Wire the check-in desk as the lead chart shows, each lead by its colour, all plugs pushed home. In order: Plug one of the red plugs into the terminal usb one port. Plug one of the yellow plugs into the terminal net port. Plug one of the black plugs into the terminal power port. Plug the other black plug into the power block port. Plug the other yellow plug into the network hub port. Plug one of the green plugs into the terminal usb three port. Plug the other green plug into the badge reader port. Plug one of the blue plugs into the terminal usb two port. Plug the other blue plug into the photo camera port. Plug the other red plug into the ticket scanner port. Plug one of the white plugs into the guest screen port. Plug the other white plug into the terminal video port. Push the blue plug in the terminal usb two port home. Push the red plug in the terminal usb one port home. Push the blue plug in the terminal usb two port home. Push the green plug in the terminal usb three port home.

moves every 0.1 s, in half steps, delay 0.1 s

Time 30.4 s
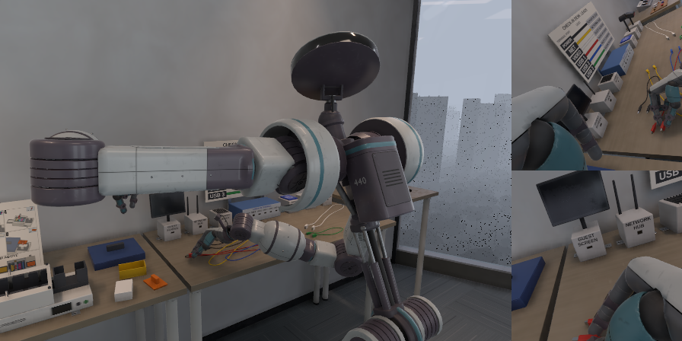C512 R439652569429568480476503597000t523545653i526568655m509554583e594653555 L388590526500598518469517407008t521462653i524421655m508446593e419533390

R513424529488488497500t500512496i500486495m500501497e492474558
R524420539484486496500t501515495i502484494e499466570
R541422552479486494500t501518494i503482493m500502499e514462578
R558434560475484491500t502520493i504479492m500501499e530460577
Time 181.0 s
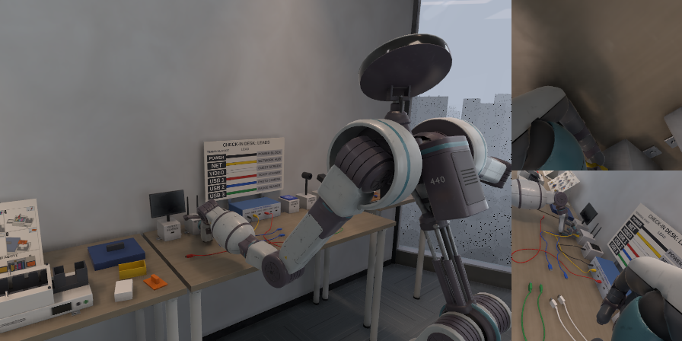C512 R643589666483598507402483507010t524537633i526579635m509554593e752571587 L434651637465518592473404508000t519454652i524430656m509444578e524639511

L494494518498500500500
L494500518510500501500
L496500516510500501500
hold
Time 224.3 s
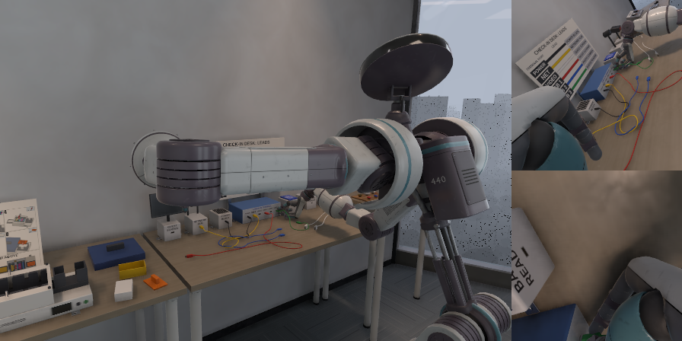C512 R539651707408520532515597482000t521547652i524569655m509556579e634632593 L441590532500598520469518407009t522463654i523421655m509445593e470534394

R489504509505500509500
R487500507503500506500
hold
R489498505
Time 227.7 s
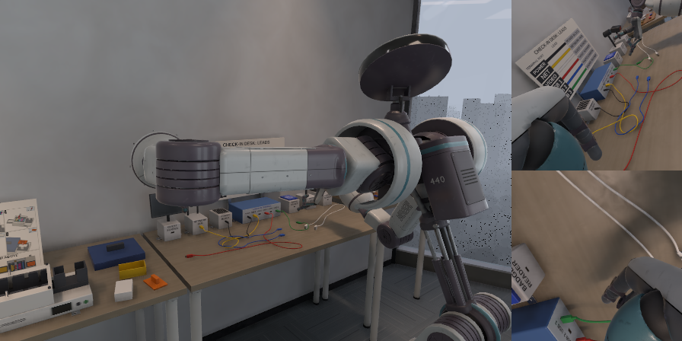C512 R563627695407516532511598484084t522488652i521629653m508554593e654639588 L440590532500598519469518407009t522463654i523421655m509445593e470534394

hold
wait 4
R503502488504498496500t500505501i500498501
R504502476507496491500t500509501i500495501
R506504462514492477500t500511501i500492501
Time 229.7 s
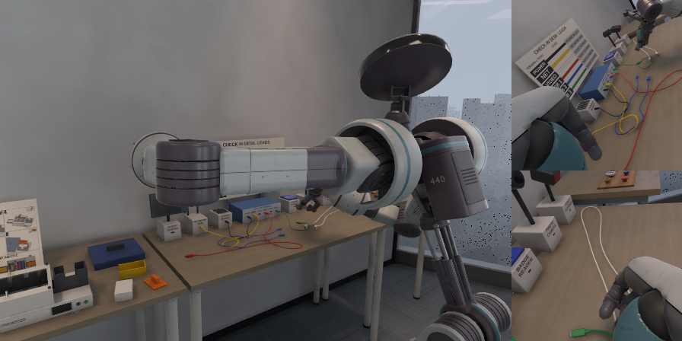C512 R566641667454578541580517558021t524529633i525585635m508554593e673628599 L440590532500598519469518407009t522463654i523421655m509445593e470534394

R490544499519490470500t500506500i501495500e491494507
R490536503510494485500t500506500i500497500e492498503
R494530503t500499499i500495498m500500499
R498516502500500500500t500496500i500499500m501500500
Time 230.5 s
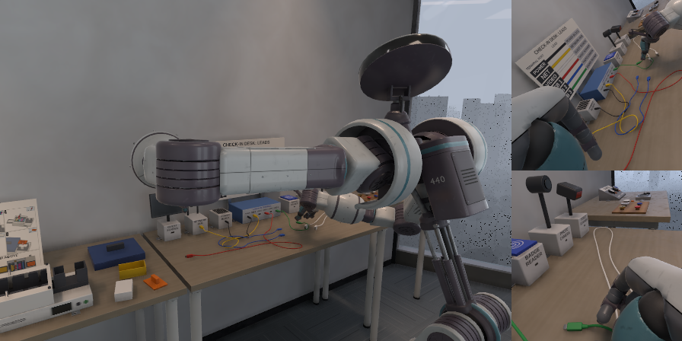C512 R564650668463581546578500563012t524535633i526580635m509554593e672628600 L440590532500598519469518407009t522463654i523421655m509445593e470534394

R503504512500496500500t500501500i500499500m499500500
R506510525498494498500t500502499i500498499m500500499
R510520541496490498500t500500501i500502501m500500501
R511528551496484498500i500502501
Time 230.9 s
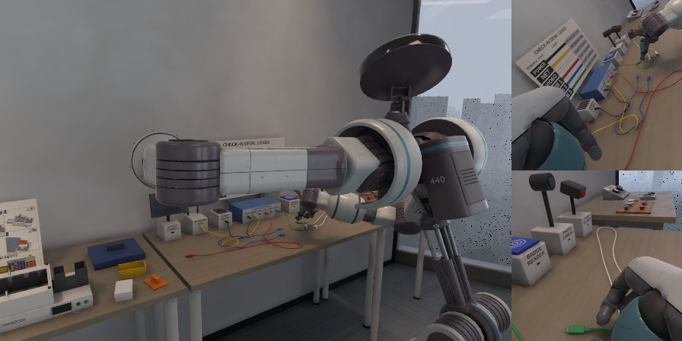C512 R565652673462582543575500566008t524538633i526577634m508554592e673627601 L440590532500598519469518407009t522463654i523421655m509445593e470534394

R510534545498486498500
R505536533e510492505
R498530518500498500500
R495518508500498500500
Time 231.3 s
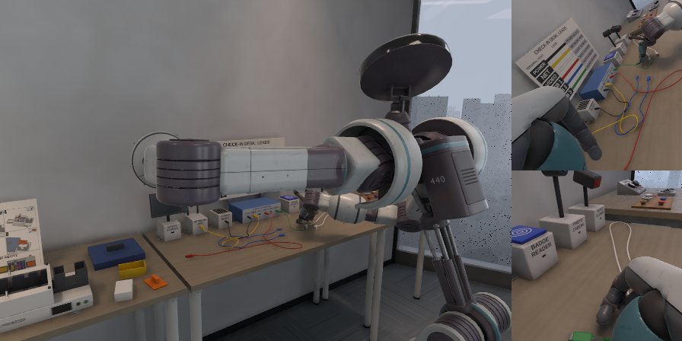C512 R566659680461583540571499571009t524538633i526579636m509554593e676625602 L440590532500598519469518407009t522463654i523421655m509445593e470534394

R498510500
hold
hold
hold
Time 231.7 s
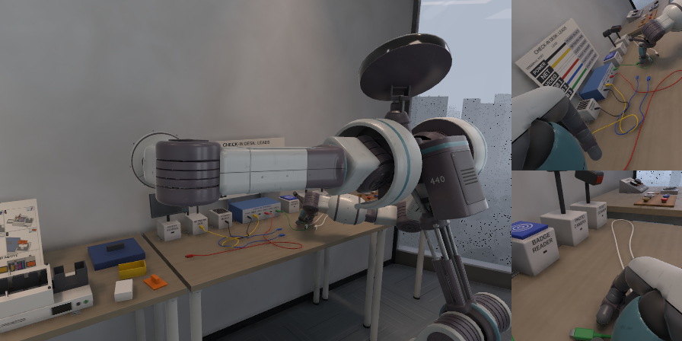C512 R566660680460583540570499571009t524538633i526579636m509554593e676626601 L440590532500598519469518407009t522463654i523421655m509445593e470534394

hold
R500502500
R502504500
R502506500
R500506500
R500506500
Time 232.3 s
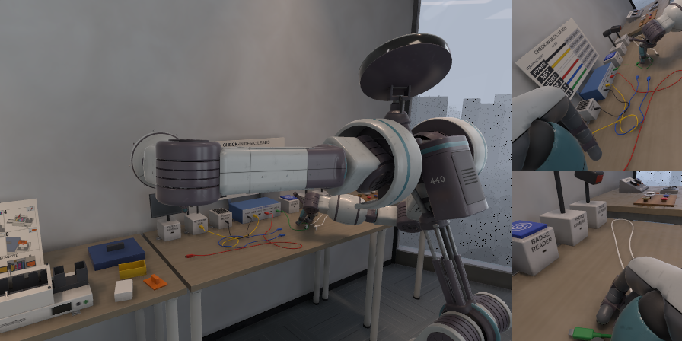C512 R566661680460583540570499571009t524538633i526579636m509554593e676626601 L440590532500598519469518407009t522463654i523421655m509445593e470534394

R500508500
R500508500
R500508500
R500500500
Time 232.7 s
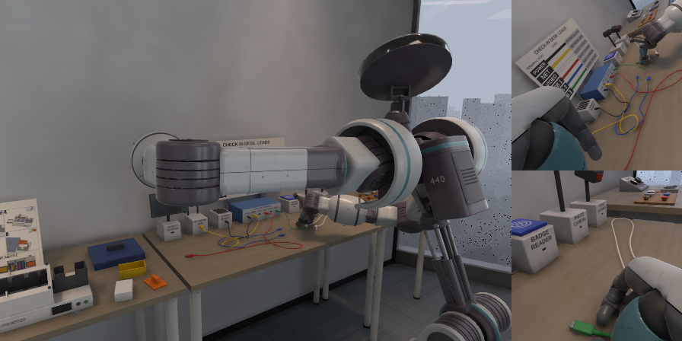C512 R566662680460583540570499571009t525538633i526579636m509554593e676626601 L440590532500598519469518407009t522463654i523421655m509445593e470534394

hold
R500500502t499499500
hold
hold
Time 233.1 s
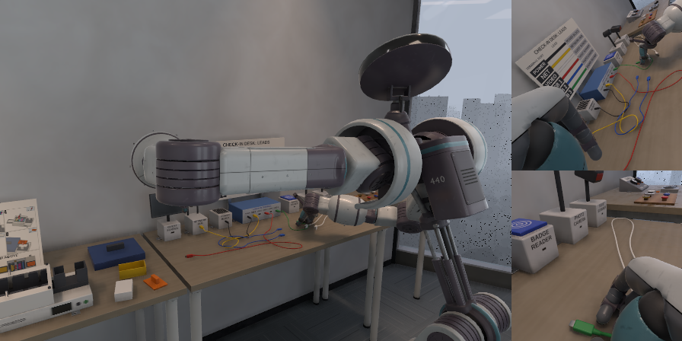C512 R566662680460583540570499571009t524537633i526579636m509554593e676626601 L440590532500598519469518407009t522463654i523421655m509445593e470534394

hold
hold
hold
hold
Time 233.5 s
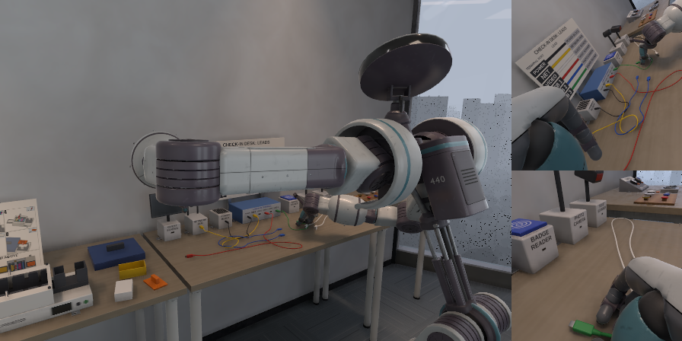C512 R566662680460583540570499571010t524537633i526579636m509554593e676626601 L440590532500598519469518407009t522463654i523421655m509445593e470534394

hold
Rt500503500i500496500
R498502502t500505500i500495500
Ri500495500
R500504502i501495500
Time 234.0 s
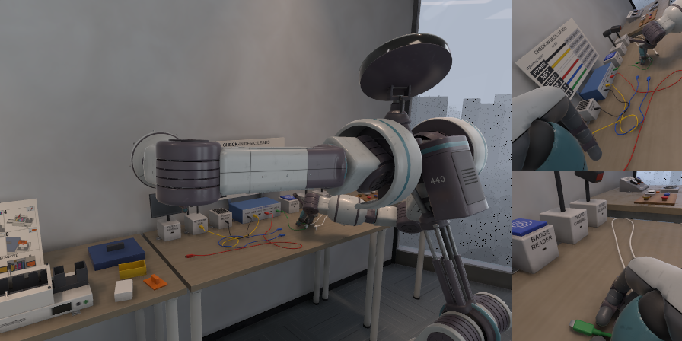C512 R566662680460583540570499571004t524540633i526576636m509554593e675626601 L440590532500598519469518407009t522463654i523421655m509445593e470534394

Rt500502501i501495500
Ri501495500
Rt499503501i500495500
Rt499504500i500495500
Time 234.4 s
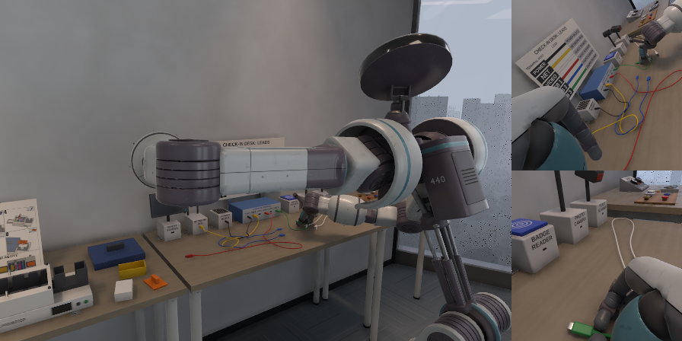C512 R566662680460583540570500571000t525543633i527570636m509554593e675626601 L440590532500598519469518407009t522463654i523421655m509445593e470534394

Rt499504500i500495500
Rt500503498i501497498m500500499
Rt500507496i502492495m500500496
Rt501512495i503488493
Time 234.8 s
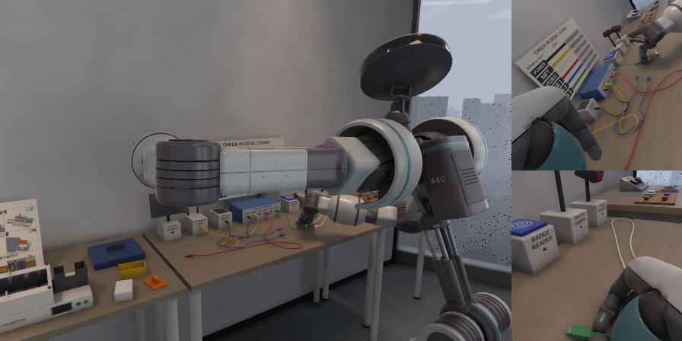C512 R566662680460583540570500571000t525543633i527568637m509554592e675626601 L440590532500598519469518407009t522463654i523421655m509445593e470534394

Rt500512495i502488493
R500502500t500508496i501493495
R502500500t500500499i499501497m500500502
Rt500493501i499512500m500500503
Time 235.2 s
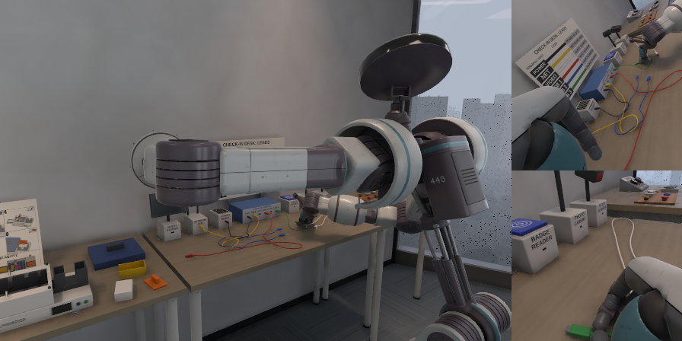C512 R566662680460583540570499571000t525546632i528566635m509554590e675626601 L440590532500598519469518407009t522463654i523421655m509445593e470534394

Rt500491501i498513500m500500504
R500500498
R502500496t499497500i499503500m500500501
hold
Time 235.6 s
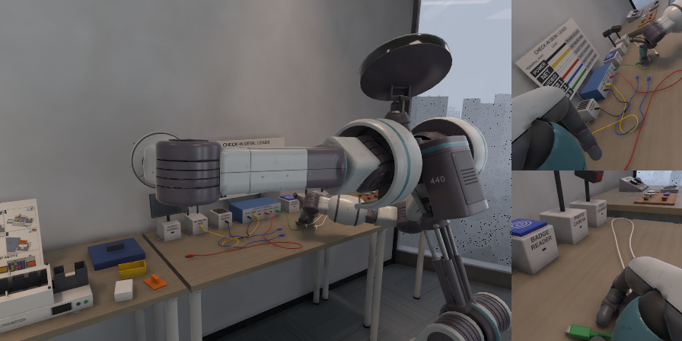C512 R566662680460583540570499571008t525538633i526579635m509554593e676626601 L440590532500598519469518407009t522463654i523421655m509445593e470534394

hold
hold
Rt500505500i500497500
R500502500t500507500i500496500
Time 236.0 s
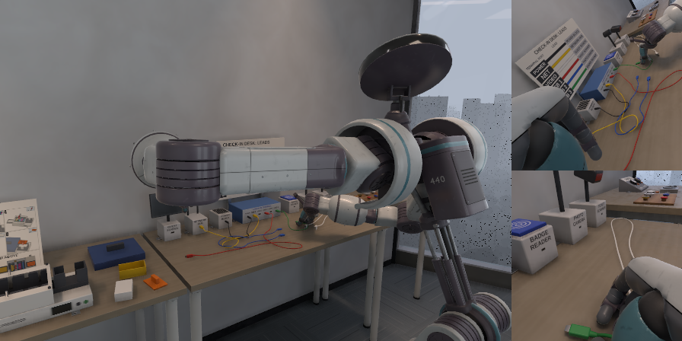C512 R566662680460583540570499571007t524539633i526578635m509554593e676626601 L440590532500598519469518407009t522463654i523421655m509445593e470534394

R500504500t500506500i500495500
Ri500495500
Rt500502500i501495500
Ri501495500
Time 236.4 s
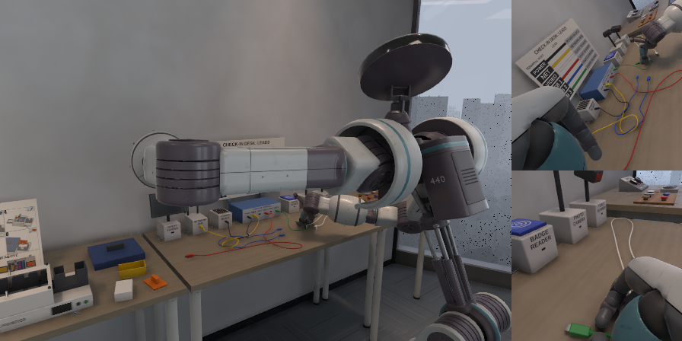C512 R566662680460583540570499571000t525545633i527572635m509554593e676626600 L440590532500598519469518407009t522463654i523421655m509445593e470534394

Rt500502500i501495500
Rt499503500i500495500
Rt499503500i500495500
Rt499504500i499500500
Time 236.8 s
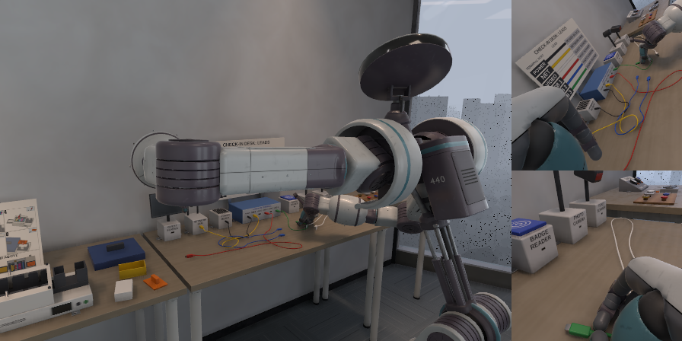C512 R566662680460583540570499571000t525547633i528567636m509554593e676626600 L440590532500598519469518407009t522463654i523421655m509445593e470534394

Rt499499500i500499500
Rt500503498i501495497m500500498
Rt501507496i502491495m500499496
R500496500t501510495i502489494
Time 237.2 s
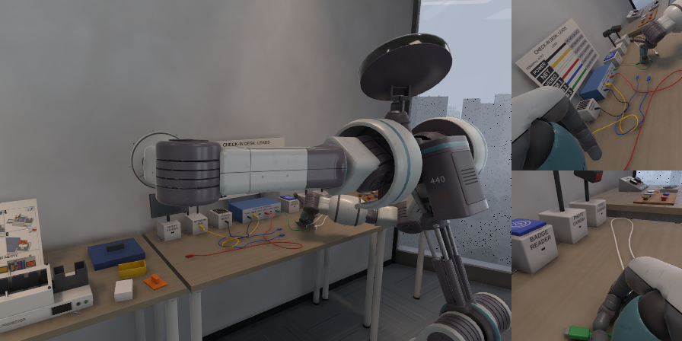C512 R566662680460583540570499571000t525547633i528566636m509554592e676626600 L440590532500598519469518407009t522463654i523421655m509445593e470534394

R500488500m500500496
R498474500t501509496i502491495m500500496
R498460498t500506498i501494497m500500496
R498444500500504500500t500505498i501495497m500500496e494484516
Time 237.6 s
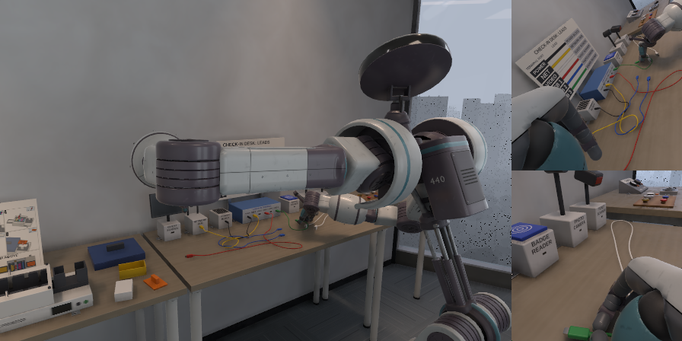C512 R566657680460583540570499571000t525547633i528566636m509554586e676626601 L440590532500598519469518407009t522463654i523421655m509445593e470534394

R500432502500508500500m500500496e488482521
R501418510500512502500t500506497i501494496m500500496e480480522
R504418520500516502500t501507497i502493496m500500496e474480523
R511428549502518502500t501508496i502492495
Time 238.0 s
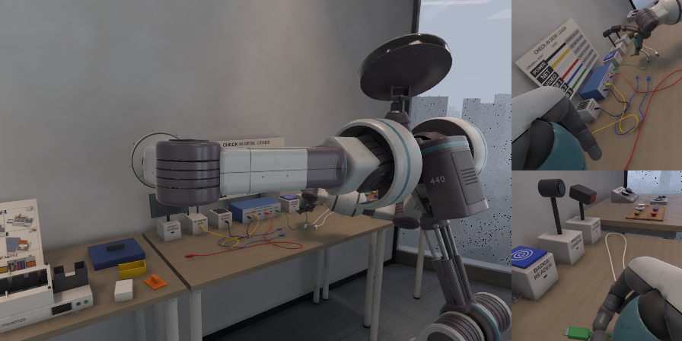C512 R567640682463582543576500565000t524547633i528566636m509554581e672621606 L440590532500598519469518407009t522463654i523421655m509445593e470534394

R518460576500522500500t501509496i502491495m500501498
R521498593500524500500t501508496i501492495m500502498
R517530592502522502500t501506497i501493496e462488514
R514550584502518500500t501507496i501492495
